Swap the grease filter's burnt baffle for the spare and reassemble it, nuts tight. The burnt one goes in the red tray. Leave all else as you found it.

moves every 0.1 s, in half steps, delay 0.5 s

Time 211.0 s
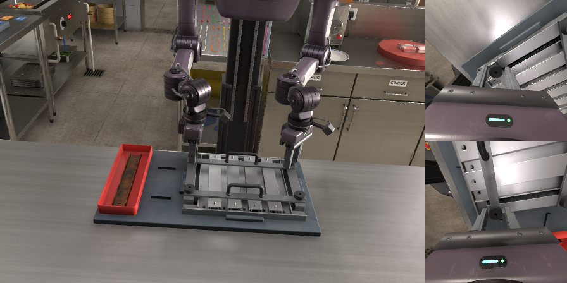C532 R497673502500600500502500400038e487615585 L572673501500600500445500416038e596615581

R500500503499382502500e495500496 L500500503500382500500e498500499
R500498500500382500500e499500494 L500500503500382500500e497500497
R500498500500384500500e502498491 L500498503500384500500e495500496
R499498502500392500500e499498489 L500498500500392500500e495498493
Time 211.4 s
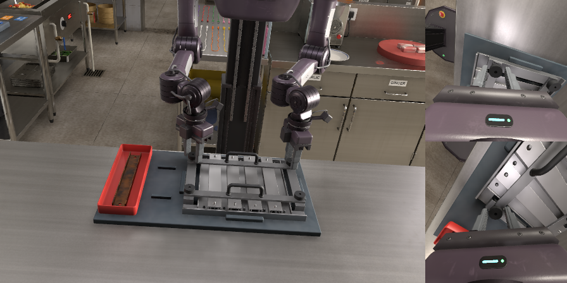C532 R497673502500600500572500430038e487615583 L572673501500600500520500402038e595615579

R499498502500432500500 L500498500500432500500
R500498503500476500500 L500498503500476500500
hold
hold
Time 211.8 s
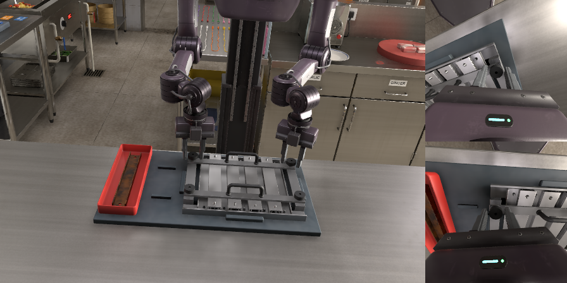C532 R497673502500600500599500512038e487615582 L572673501500600500589500454038e596615579

R502500501
hold
R500498503500504500461 L502498501498504499462
R500498503500510500500 L503498500498510499500
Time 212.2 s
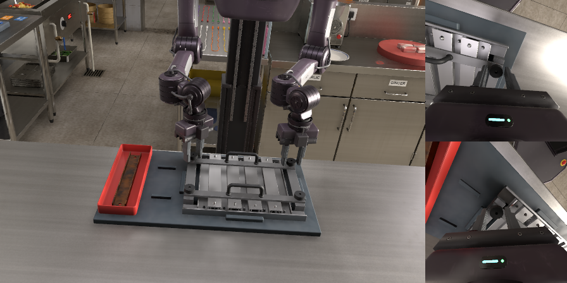C532 R497673502500600500572500569038e487615581 L572673501500600500599500517038e595615578

R502498504500538500500 L502498501500538500500
R500498503500580500500 L502498501500580500500
R500500503500608500500 L500498503500608500500
R500498503500618500500 L500498503500616500500
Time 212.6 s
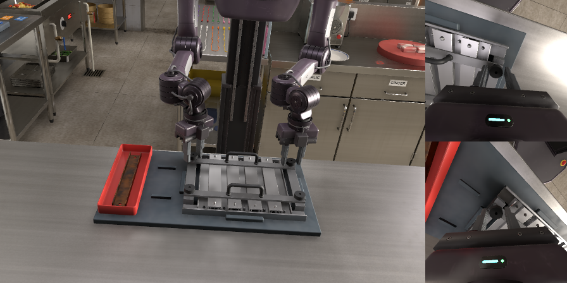C532 R497673502500600500572500569038e487615581 L572673501500600500599500516038e595615578

R502498504500618500500 L503498503500616500500
R502498504500618500500 L503498503500616500500
R502500504500618500500 L503498503500618500500
R503500503500618500500 L503498503500618500500
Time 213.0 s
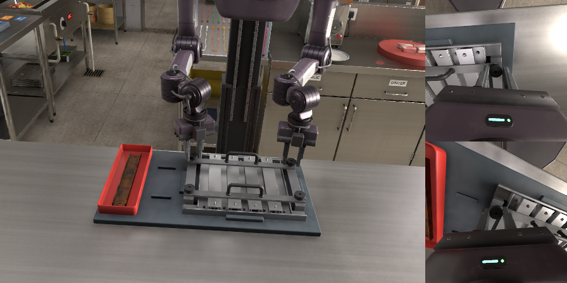C532 R497673502500600500594500533028e487615583 L572673501501600500596499473029e596615580

R503500503500618500500 L503498503500616500500
R503500503500618500500 L502498501500616500500
R503500503500618500500 L502498501500618500500
R503498503500618500500 L502498501500616500500
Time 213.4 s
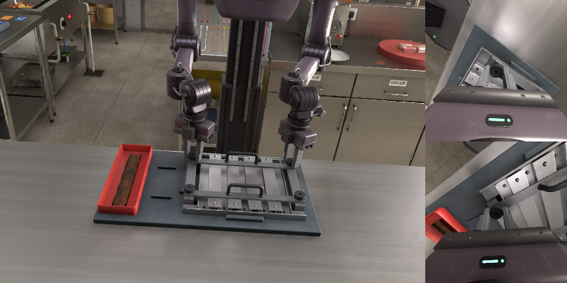C532 R497673502500600500585500447028e486616588 L572673501500600500539500408028e598616585

R504498501500618500500 L502500501501616498500
R504500501500618500500 L502500501500618500500
R503500500500618500500 L502500501500616500500
R503500500500618500500 L502500501498616499500
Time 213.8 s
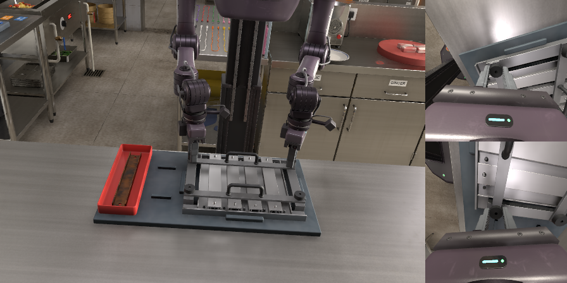C532 R497673502500600500511500401028e485616591 L572673501500600500452500412028e597616588

R503500500500618500500 L502500501498616499500
R503498500500618500500 L502500501498616499500
R503498500500618500500e502500476 L502500501498616499500
R501500498500618500500 L502500501498618499500
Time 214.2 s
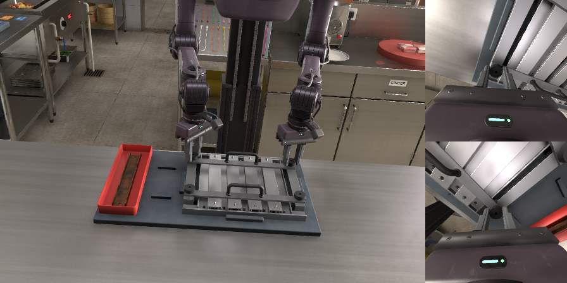C532 R497673503500600500429500429028e484616592 L572673501500600500402500483028e596616589

R501500498500618500500 L502500501498618499500e494500469
R501500498500618500500 L500500500498616499500
R500500500500618500500 L500500500498616499500
R500500500500618500500 L500500503498618499500
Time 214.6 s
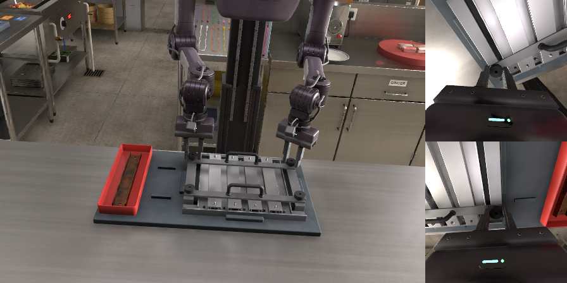C532 R497673503500600500400500500028e483616591 L572673501499600500418500557028e595616587

R500500500500618500500e509496479 L500500503498618499500e507498488
R500500500500618500500e508498491 L500500503498616499500e510500500
R500498500500618500500e507498495 L500500503497616500500e508500499
R500498500500618500500e504500498 L500500503499618502500e506500499
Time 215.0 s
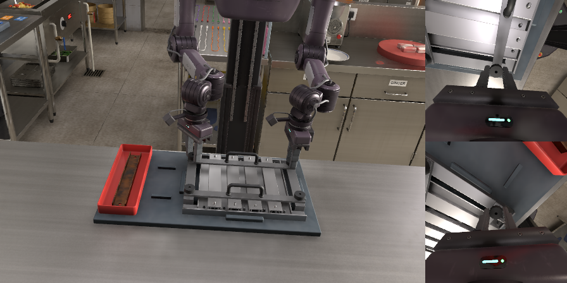C532 R497673503500600500438500578028e483616586 L572673501500600500493500600028e593616582

R499500502500618500500e505500497 L500500503500618500500e506500499
R500500503500618500500e504500495 L500500503500616500500e504500498
R500500503500618500500e503500497 L500500503500616500500e503500497
R500500503500616500500e504500495 L500500503500618500500e502500494
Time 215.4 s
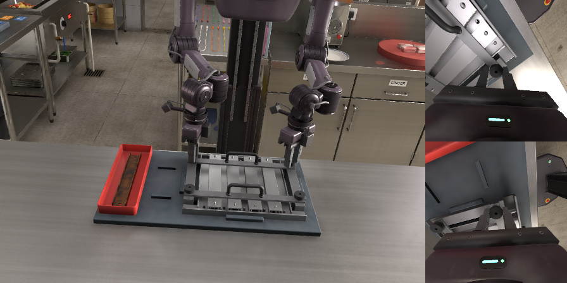C532 R497673502500600500533500594028e484615582 L572673501500600500581500559028e593615579

R500500503500590500500 L500500503500590500500
R500500503500544500500 L500500503500542500500
hold
hold
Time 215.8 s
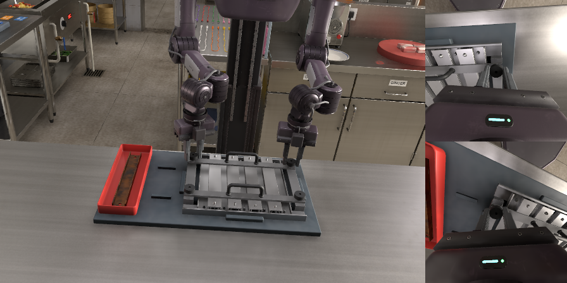C532 R497673502500600500595500532028e484615582 L572673501500600500596500474028e593615579

R502498501500492500510 L500500503500492500511
R502498501500478500500 L500500503500480500500
R500498503500440500500 L500500503500442500500
R500498503500402500500 L500500503500402500500
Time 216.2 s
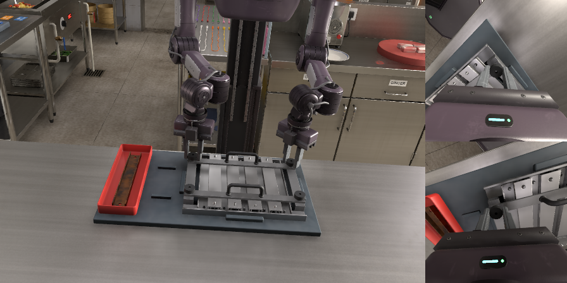C532 R497673502500600500598500480028e485615581 L572673501500600500570500429028e593615578

R500498503500386500500 L500500503500384500500
R500498500500384500500 L502498501499382502500
R499500502498384499500 L502498501499382502500
R500500503498384499500 L499498502500382500500
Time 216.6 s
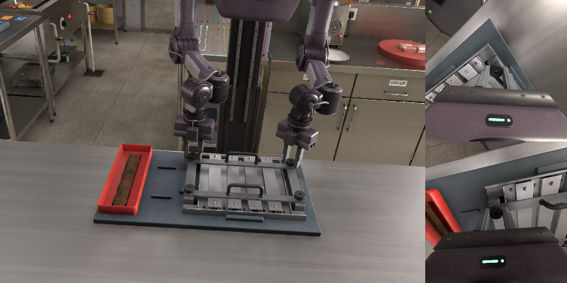C532 R497673502500600500599500487028e484615581 L572673501500600500575500433028e593615578

R502498501500384500500 L499498502500384500500
R500498500500384500500 L500498503500384500500
R499498502498384499500 L500498500498384499500
R500498503498384499500 L500500500498384499500
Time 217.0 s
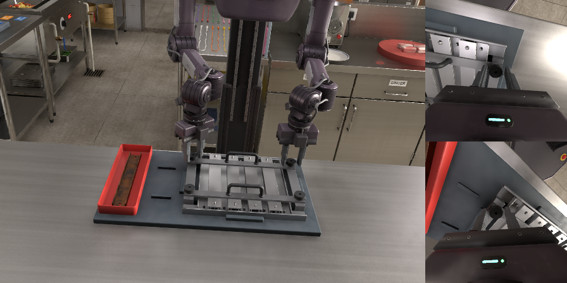C532 R497673502500600501577500564038e483616586 L572673501500600500600500509039e594616583

R500500503500384500500 L500500503500384500500
R502500501500382500500 L500498503500384500500
R502500501500382500500 L502498501500384500500
R500498503500384500500 L500498500500384500500
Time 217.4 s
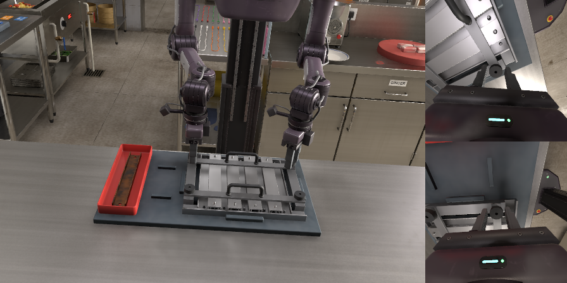C532 R497673502500600500487500599038e483616590 L572673501500600500545500589039e595616587

R499498502500384500500 L500498500500382500500
R499498502500384500500 L502498501500384500500
R502500501500384500500 L500500503500384500500
R502498501500384500500e508500478 L500500503500384500500
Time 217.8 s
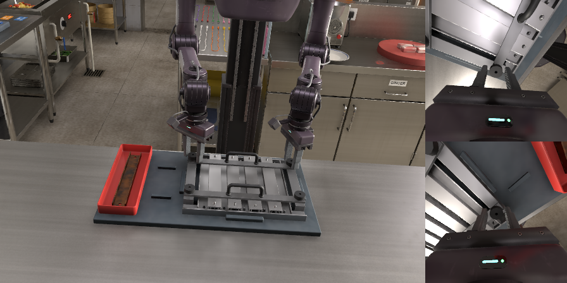C532 R497673502500600500414500552038e484616592 L572673501500600500459500591039e597616589

R500498503500384500500 L500498503500384500500
R500500503500384500500 L500498500500384500500e495498472
R500498500500384500500 L499498502500384500500
R500498503500384500500 L500498503500384500500
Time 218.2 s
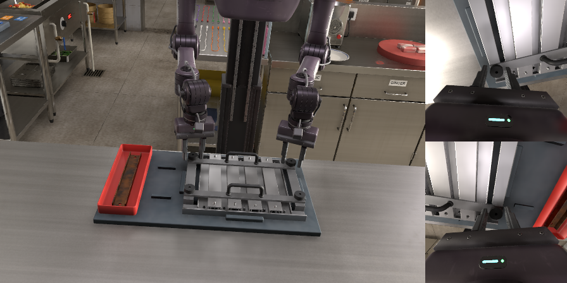C532 R497673502500600500403500476038e485616591 L572673501500600500406500535039e597616588

R500498503500384500500 L500500503500384500500
R500500503500384500500e504498477 L502498501500384500500
R502498501500384500500e503498487 L500498503500384500500e494498485
R500500503502384501500e501498496 L500498503500382500500e498498499
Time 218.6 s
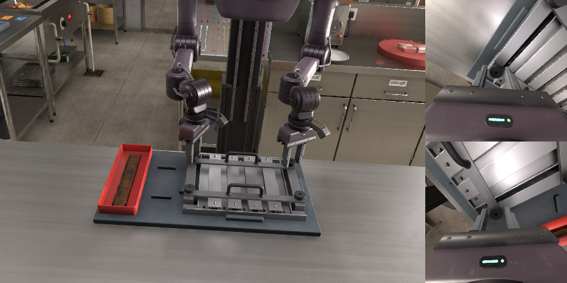C532 R497673502500600500468500405038e486616588 L572673501500600500420500440039e597616584

R500498503500384500500e500498497 L502500504500382500500e497500500
R500498503500382500500e498500496 L503498503500384500500e497500497
R500498503500382500500e498500496 L502498501500384500500e497500497
R499498502500384500500e497500495 L500498500500384500500e497500497
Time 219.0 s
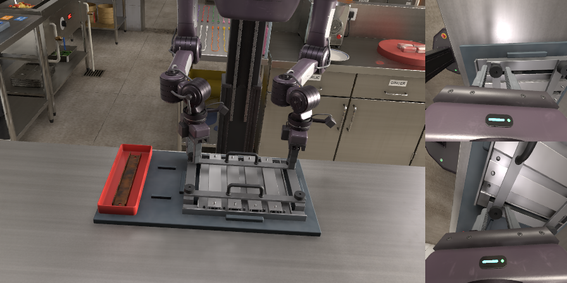C532 R497673502500600500554500416038e487615583 L572673501500600500497500400039e595615579

R499498502500384500500e498500493 L500500503500382500500e495500496
R502498501500390500500e498500490 L500498503500390500500e495500493
R502498501500432500500 L500498503500432500500
R500498503500476500500
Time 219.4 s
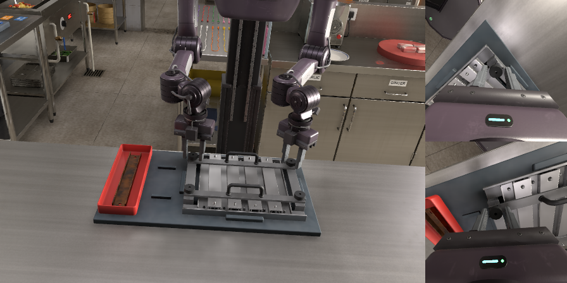C532 R497673502500600500598500479038e487615583 L572673501500600500569500427039e595615579

hold
R500500503
R500500503498502499461 L500498500500502500461
R502498501498508499500 L500498500500506500500
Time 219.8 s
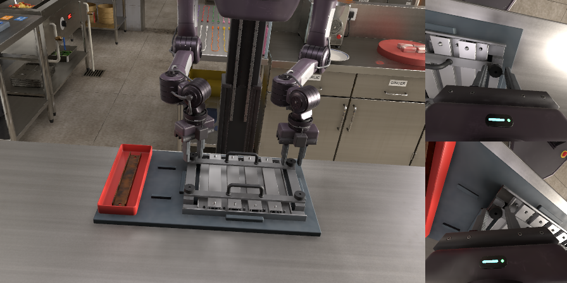C532 R497673502500600500575500566038e487615582 L572673501500600500599500512039e595615578

R502498501500520500500 L499498502499520502500
R502498501500558500500 L500498503499558502500
R500498503500598500500 L500500503498596499500
R500500503500614500500 L500500503498614499500
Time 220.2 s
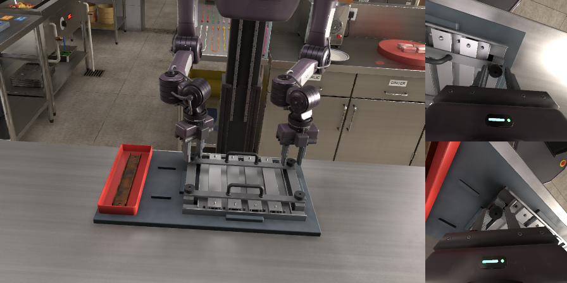C532 R497673502500600500572500569038e487615581 L572673501500600500599500516039e595615578

R500500503500616500500 L500500503500618500500
R500500503500618500500 L503500503500618500500
R500500503500618500500 L503500503500618500500
R503500503500618500500 L503500503500616500500
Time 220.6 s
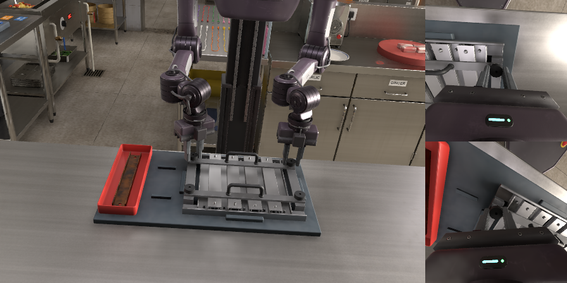C532 R497673502500600500586500551029e487615583 L572673501500600500600500494029e595615579

R503498503500618500500 L503500503500616500500
R503498503500616500500 L502500501498618499500
R503498503500616500500 L503500500498618499500
R503498503500618500500 L503500500498616499500
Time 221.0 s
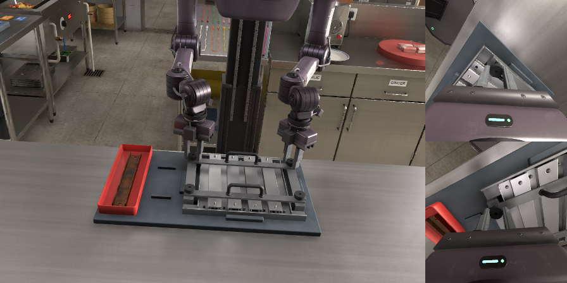C532 R497673502500600500590500456028e486615588 L572673501500600500549500413028e597615584

R503498500500618500500 L503500500498616499500
R503498500500616500500 L503500500498616499500
R503498500500616500500 L501500498500616500500
R503498500500618500500 L501500498500616500500
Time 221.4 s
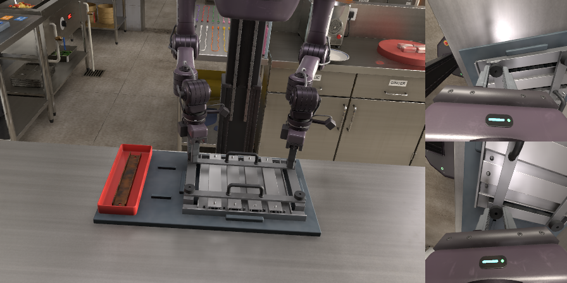C532 R497673502500600500522500402028e485616591 L572673501500600500462500407028e597616588

R503498500500618500500 L501500498498616499500
R503498500500616500500 L501500498498616499500
R501498498498618499500 L500500500498618499500
R501498498498618499500 L500500500498618499500
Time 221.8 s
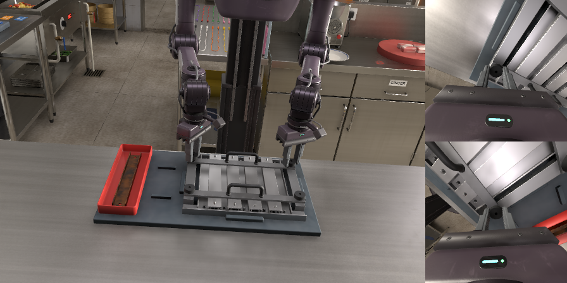C532 R497673503500600500437500422028e484616592 L572673501500600500404500471028e597616589

R501498498498616499500e506500471 L500500500500616500500e495500472
R501498498498618499500 L500500500500616500500
R501498498498618499500 L500500500498616499500
R500498500498618499500 L499500502500616500500
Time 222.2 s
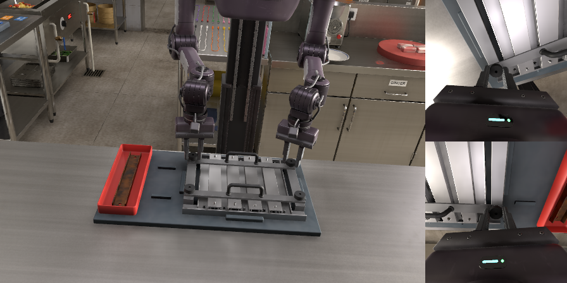C532 R497673503500600500401500489028e483616591 L572673501500600500412500547028e595616587

R500498500498618499500e509498479 L499500502500616500500e501498477
R500498500500618500500e507500488 L499500502500618500500e505500488
R500498500500616500500e505500497 L499500502500618500500e507500495
R500498500500616500500e505500497 L499500502500616500500e504500495
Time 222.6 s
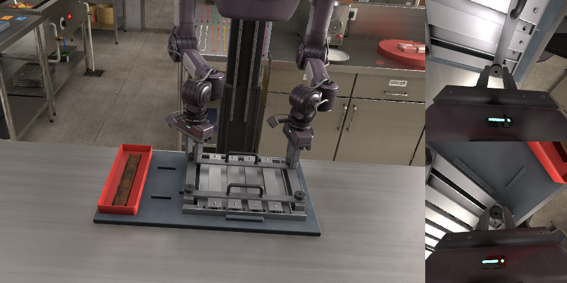C532 R497673503500600500438500579028e483616586 L572673501500600500493500600028e594615583

R499498502500618500500e504500495 L500500503500616500500e504500495
R499498502500618500500e503500497 L500500503500618500500e503500497
R499498502500618500500e501500496 L500500503500618500500e503500497
R499498502500618500500e501500496 L500500503500616500500e502500494
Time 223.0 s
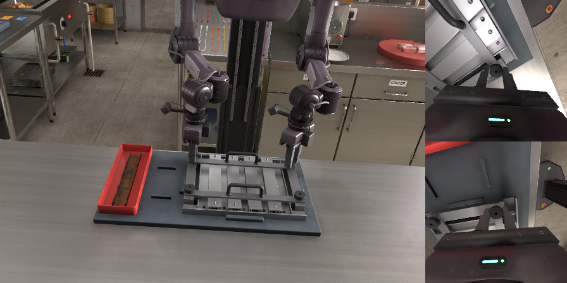C532 R497673502500600500512500599028e484615582 L572673501500600500566500575028e593615579

R500498503500608500500e502500494 L500500503500608500500
R500498503500568500500 L500500503500568500500
L500500503500524500500
hold
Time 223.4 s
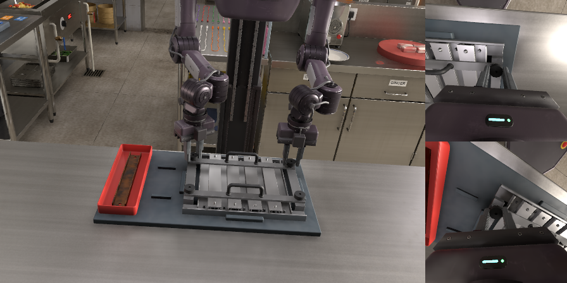C532 R497673502500600500585500553028e485615582 L572673501500600500600500495028e593615579

hold
hold
R500498503500494500511 L500500503500492500510
R500498503500480500500 L503500503500478500500
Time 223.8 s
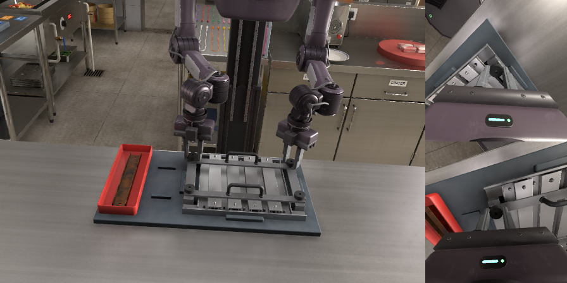C532 R497673502500600500598500481028e485615582 L572673501500600500570500429028e593615577

R500498503500440500500 L503500503500440500500
R500498503500402500500 L502500504500402500500
R500498503499386502500 L500500503499386502500
R500500503500384500500 L499498502499382502500
R502500501500384500500 L499498502500382500500
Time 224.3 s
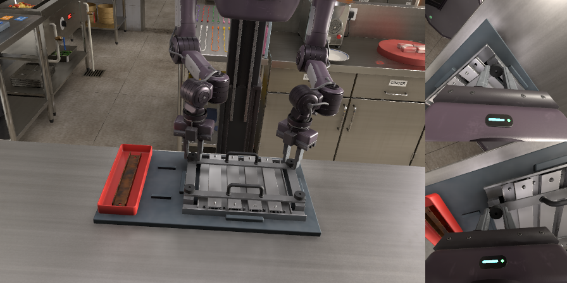C532 R497673502500600500598500481028e485615582 L572673501500600500570500429028e593615577

R500498500498384499500 L500498500500384500500
R499498502498384499500 L500498500498384499500
R500498503500382500500 L499498502498384499500
R502498501500382500500 L500498503500384500500
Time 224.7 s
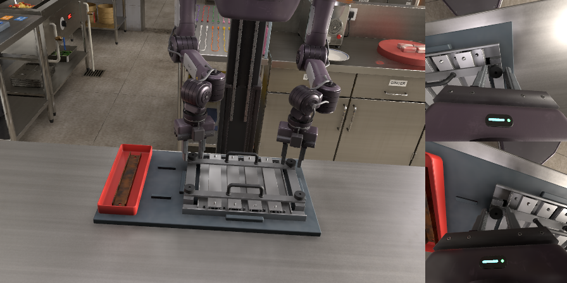C532 R497673502500600500589500545039e484616586 L572674501500600500599500486038e594615582

R500500503500384500500 L502498501500384500500
R502500501500384500500 L500500503500384500500
R502498501500384500500 L500500503500384500500
R500498503500384500500 L500498500500384500500
